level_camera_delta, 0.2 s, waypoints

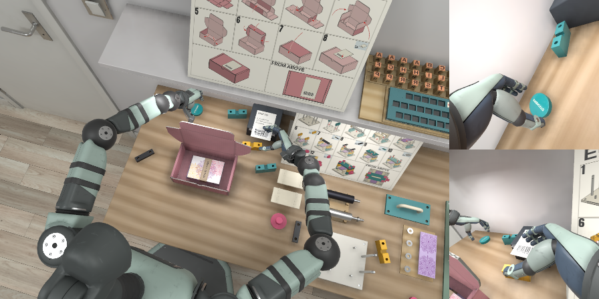R 126 1078 448, -84 49 21, 25 0 97, 68, tips 13 -1 104, 18 80 106, 3 80 105, -11 80 102. L -132 1148 622, 1 100 3, -58 3 -82, 67, tips 13 1 104, 17 -77 108, 3 -80 105, -10 -81 102. Base. Camera 1980, -1 94 35, 100 1 0

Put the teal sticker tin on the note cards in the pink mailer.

R500500500500500500499t500500501i500500500m500501500r500500500 L498530500500500500501t500500500i501496498m500500500r500500500 B500500500
